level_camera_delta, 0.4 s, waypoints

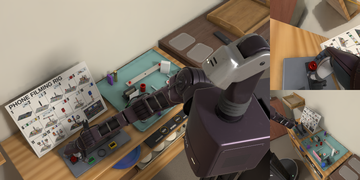R -293 1148 571, 0 100 0, -99 0 10, 21, tips 13 16 104, 13 63 105, 5 36 62, -8 33 56, -18 32 50. Base. Camera 1184, -1 76 65, 100 1 0

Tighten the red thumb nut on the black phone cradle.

R500500498499499500494t500504500i500496500m500500500r500500500l500500500 B500500500
